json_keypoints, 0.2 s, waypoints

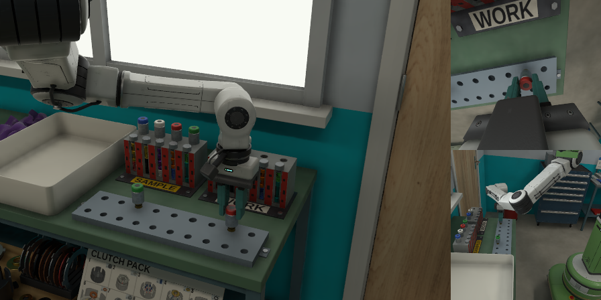R 699 -116 867, 0 0 -100, -1 -100 0, 27. Base. Camera -131 -412 1434, 84 32 -44, 36 -93 2
{"arm": {"points": [699.3, -116.0, 986.7, 699.5, -92.7, 866.7, 699.0, -139.7, 866.8]}, "base": [0.0, 0.0, 0.000]}

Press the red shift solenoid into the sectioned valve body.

{"arm": {"points": [699.5, -116.0, 988.3, 699.6, -98.2, 868.3, 699.3, -134.1, 868.4]}, "base": [0.2, -0.2, 0.000]}
